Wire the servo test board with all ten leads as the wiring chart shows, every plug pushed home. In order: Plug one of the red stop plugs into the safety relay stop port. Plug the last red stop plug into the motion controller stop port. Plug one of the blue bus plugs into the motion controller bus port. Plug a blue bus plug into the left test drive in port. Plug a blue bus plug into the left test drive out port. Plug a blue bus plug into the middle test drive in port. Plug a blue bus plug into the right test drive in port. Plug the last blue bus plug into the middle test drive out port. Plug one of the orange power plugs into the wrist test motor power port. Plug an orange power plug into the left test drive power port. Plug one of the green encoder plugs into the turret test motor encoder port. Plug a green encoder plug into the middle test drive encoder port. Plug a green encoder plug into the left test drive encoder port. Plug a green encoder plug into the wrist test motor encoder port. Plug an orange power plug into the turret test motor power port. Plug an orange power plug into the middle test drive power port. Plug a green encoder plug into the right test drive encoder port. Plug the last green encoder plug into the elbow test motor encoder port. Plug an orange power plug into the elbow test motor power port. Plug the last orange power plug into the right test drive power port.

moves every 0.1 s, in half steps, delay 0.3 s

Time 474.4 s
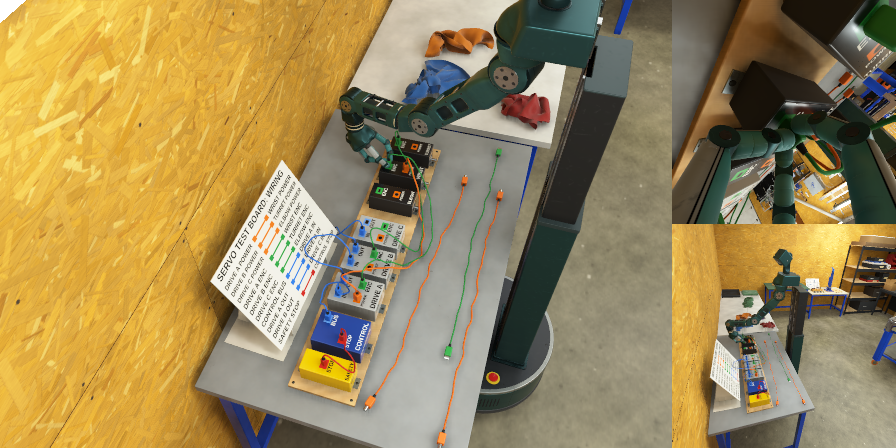C551 R520869606564570470569430485009t500502641i515509651m484509651e547802584

R498494501
R493488504i499499499
R488478507m502499499
R483470509
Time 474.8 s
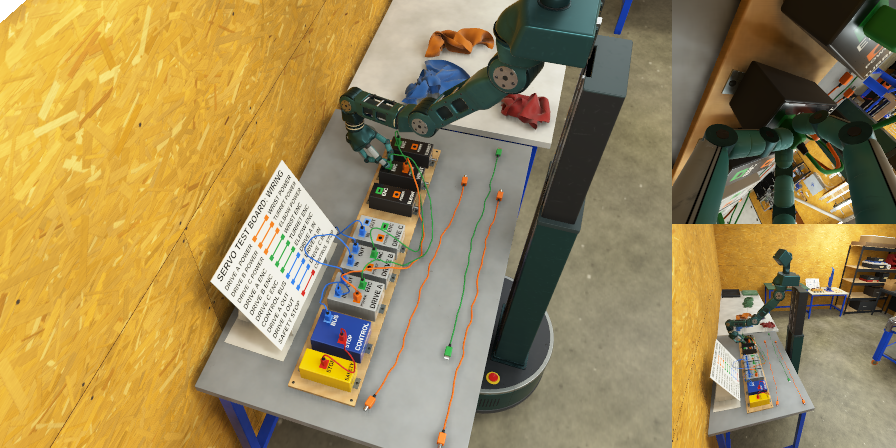C551 R520869606564570469570430485009t500500641i516509651m483510651e548802584

R481468509
R481468509t500491506i500500501m500500501
R486474506t500486509i502501502m499501502
R490484505t500485509m498501502
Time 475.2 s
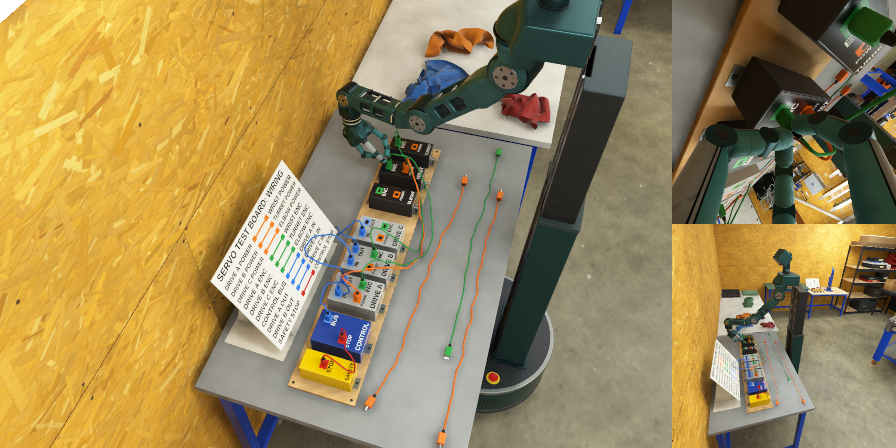C551 R517864607564570469570430485008t500500641i515509650m484509650e546800585

Rt500489505i502501501
R500498500t500493503
hold
Rt500498501
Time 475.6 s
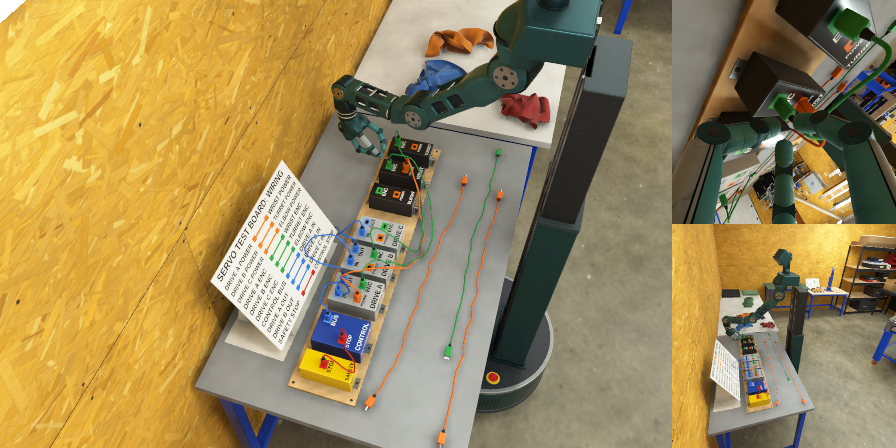C551 R514859609564570469570430485019t500486650i517510652m483510652e543797586

R499498502t500496500i503502500m497502500
R499488510t500495500i504502500m496502500
R499472523
R502450542501500502500
R507432559
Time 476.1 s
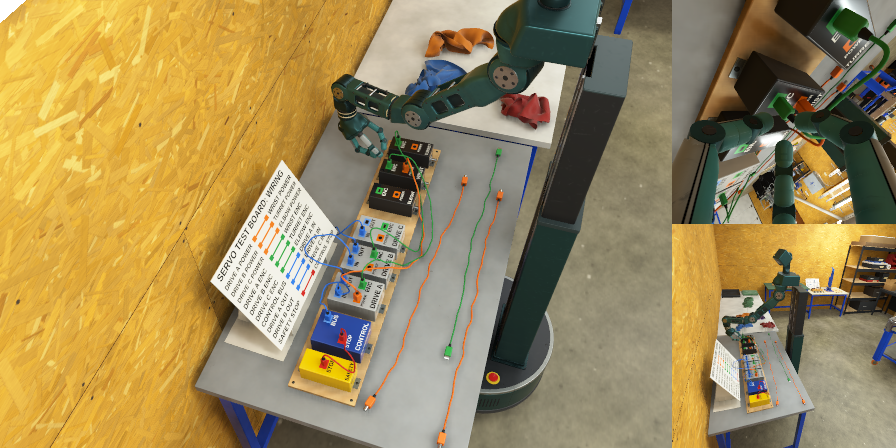C551 R514859609564570469570430485027t500478652i519511652m482511652e543797586

R520424565
R529426561
R530446547499500498500
R522464530
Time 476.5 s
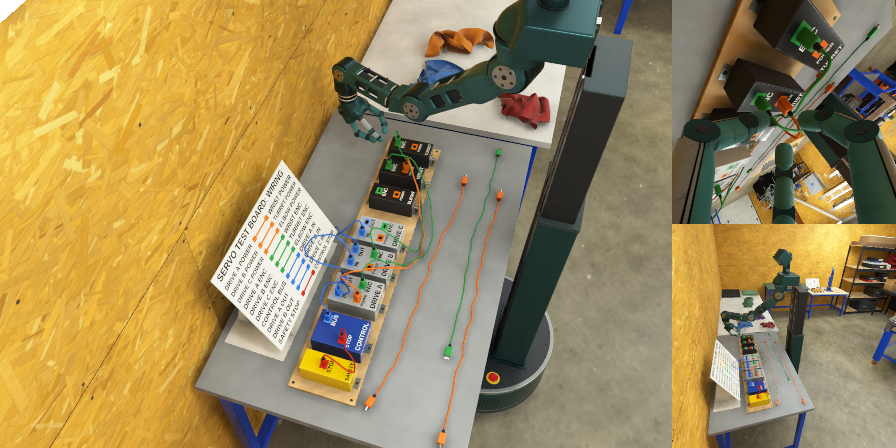C551 R515847619563571470571431484032t500476652i521512652m479512652e543794591

R512482514499500498500
hold
hold
hold
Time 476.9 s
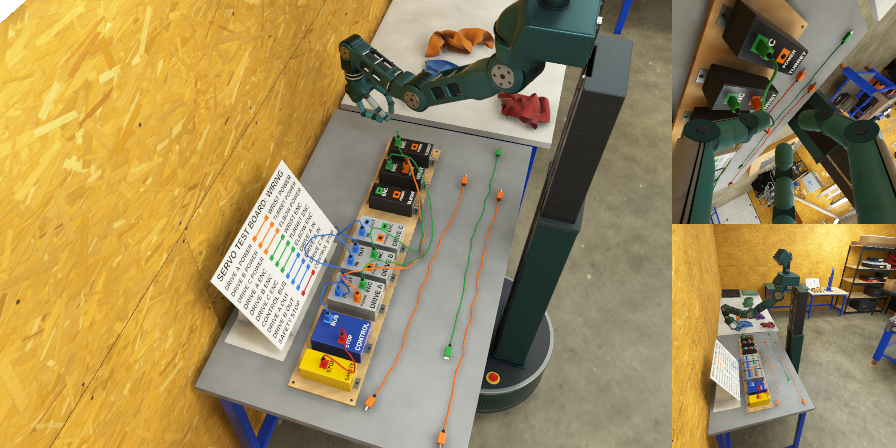C551 R521837628564571469570430485032t500476652i521512652m479512652e544790597

B496500498
B484500492
B468500483
B455501476
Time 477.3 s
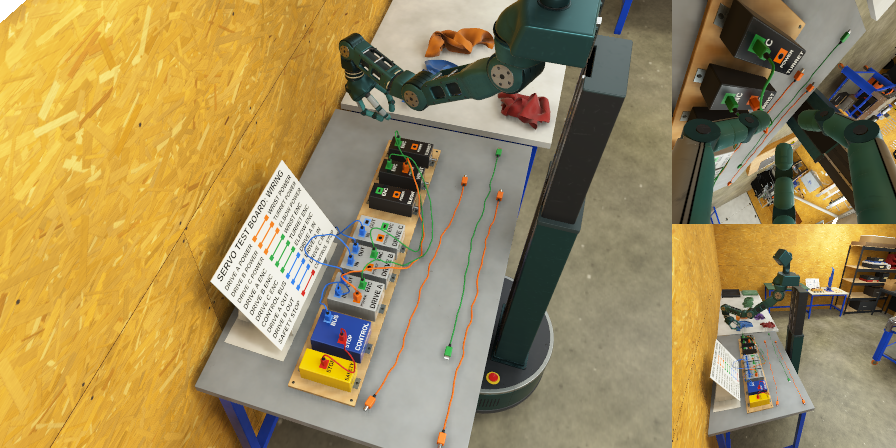C551 R521837628564570469570430485032t500476652i521512652m479512652e544790598

B448501473
B449501474
B457501478
B472501485
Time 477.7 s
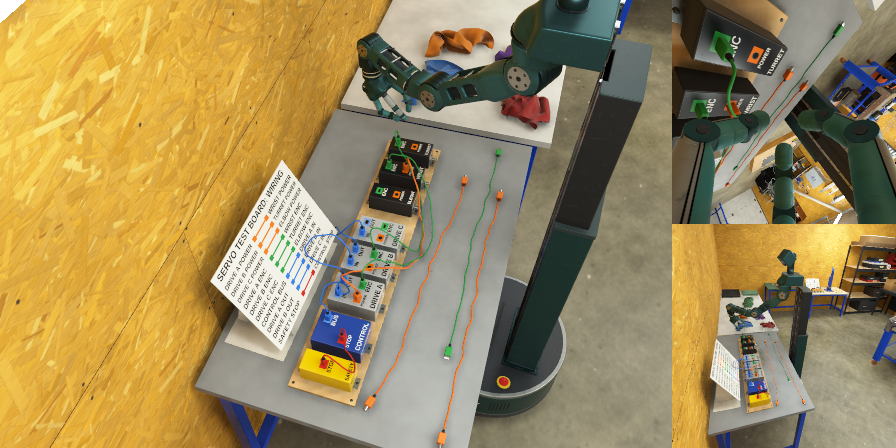C551 R538837627563570466568429481032t500476652i521512652m479512652e557790596

B488500495
hold
hold
hold
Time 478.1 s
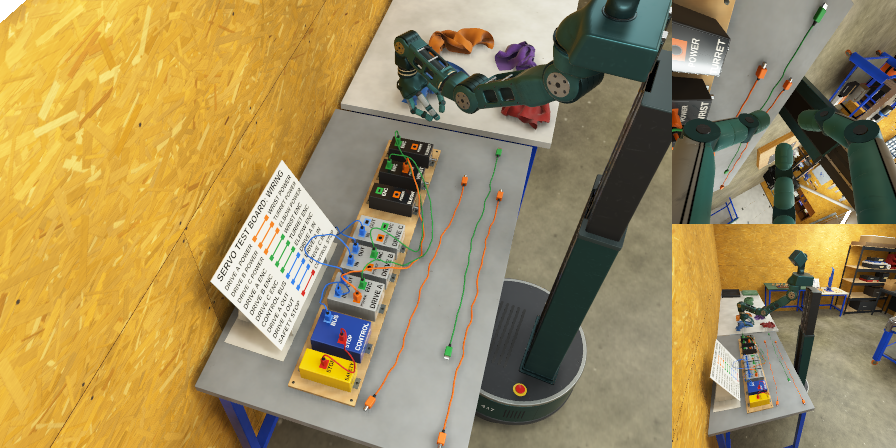C551 R560836625560571462568430477032t500476652i521512652m479512652e577790593

hold
hold
R503502497502492501500
R501510498504484499500
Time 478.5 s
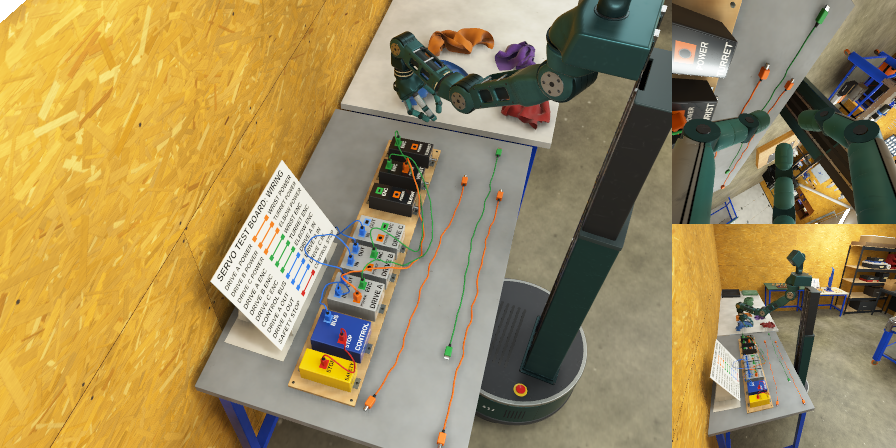C551 R557837625561570462567430478032t500476652i521512652m479512652e578790593

R502518499508472500500
R509522497512460502500
R515524492513450500500
R517524491513444500500
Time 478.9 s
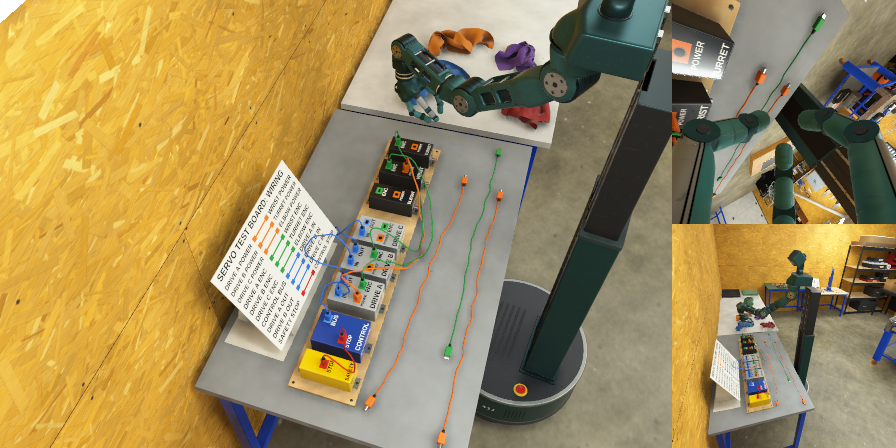C551 R558838625563571469569430481032t500476652i521512652m479512652e578791591

R519526491513442500500
R519526491511442497500
R518524489510440495500
R518522489508440494500
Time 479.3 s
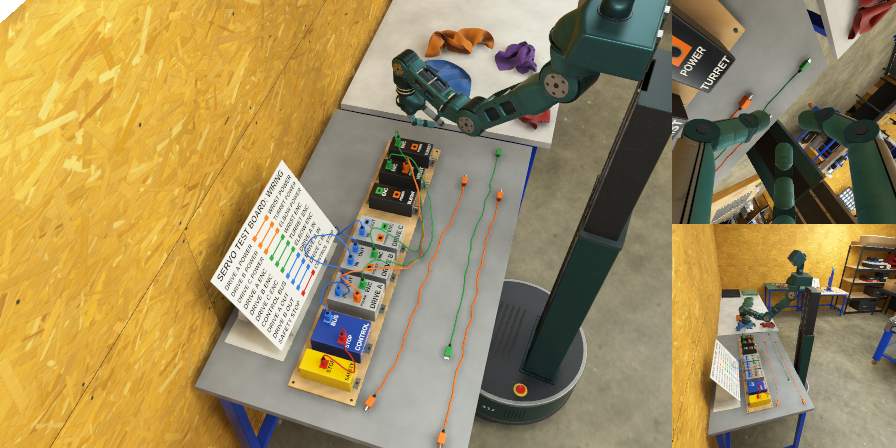C551 R562843625568573501573432502032t500476652i521512652m479512652e581801582

R522520488507442492500
R523518486505442489500
R523516486502442488500
R522516488500442485500
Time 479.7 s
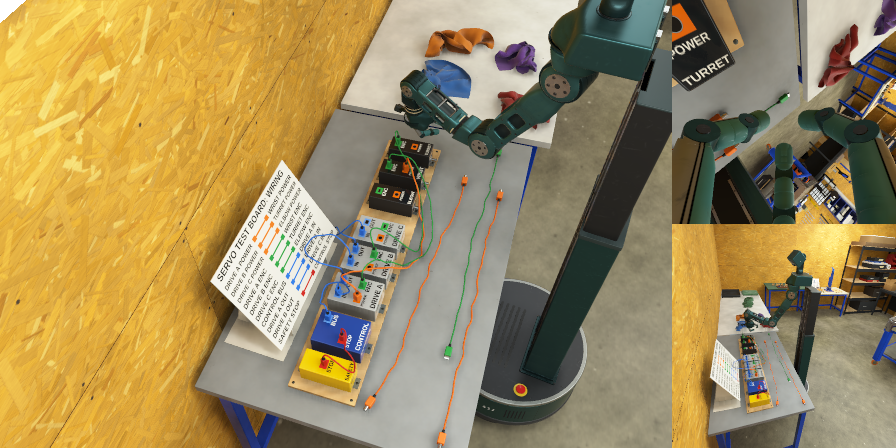C551 R565848624562570535565429528032t500476652i521512652m479512652e589811569

R521516487501442484500
R521516486500444481500
R522514484498444479500
R521514486499446477500
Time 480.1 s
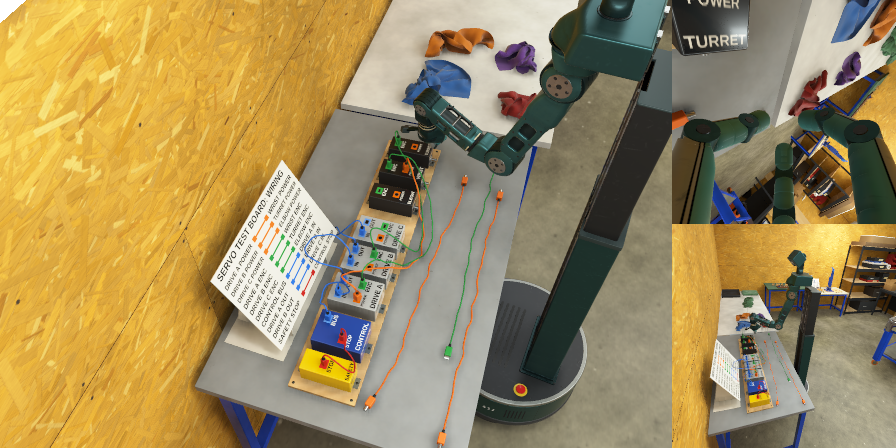C551 R570851622547564560541423549032t500476652i521512652m479512652e600817559

R519514485498446472500
R517514484499448470500
R515512486497450468500
R515514486495452467500
